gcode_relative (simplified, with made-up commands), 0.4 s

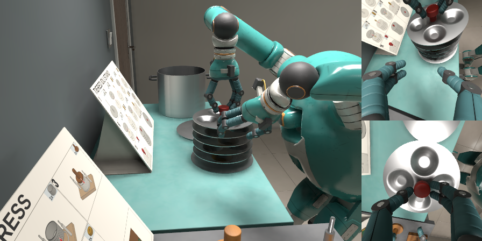R 397 71 1057, -2 -1 -100, -96 -27 2, 32, tips 0 -25 146, 12 24 146, -12 24 146. L 404 239 1044, 30 -64 -71, -95 -10 -30, 64, tips 0 41 145, 12 -40 147, -12 -40 147. Base. Camera 618 931 1356, -10 -93 -36, -99 11 -2

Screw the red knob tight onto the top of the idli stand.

T1 G91 G1 X-0.8 Y0.8 Z0.3 A0.9 B-0.3 C48.3 S32.2
T1 M100 (index) 0.0 1.2 0.1
T2 G91 G1 X0.0 Y0.0 Z0.0 A0.0 B0.0 C0.0 S64.6
